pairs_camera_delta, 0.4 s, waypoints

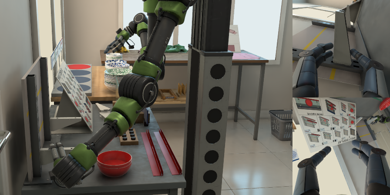R -189 -248 1956, -56 68 -48, 59 -8 -80, 52, tips 0 -35 145, 12 34 147, -12 34 147. L -308 196 1279, -40 -35 85, 0 92 39, 42, tips 0 31 144, 12 -28 146, -12 -29 147. Base. Camera 591, 2 -96 -28

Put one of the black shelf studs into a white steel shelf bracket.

R: position x=+0 y=+0 z=+0 rotation rx=-0.1 ry=+0.0 rz=+0.0 grip=+1 thumb thumb_x=+0 thumb_y=+0 thumb_z=+0 index index_x=+0 index_y=+0 index_z=+0 middle middle_x=+0 middle_y=+0 middle_z=+0 | L: position x=+3 y=+2 z=-5 grip=+8 thumb thumb_x=+0 thumb_y=+4 thumb_z=+1 index index_x=+0 index_y=-5 index_z=+0 middle middle_x=+0 middle_y=-4 middle_z=+0 | base forward=+0 left=+0 turn_left=+0.0
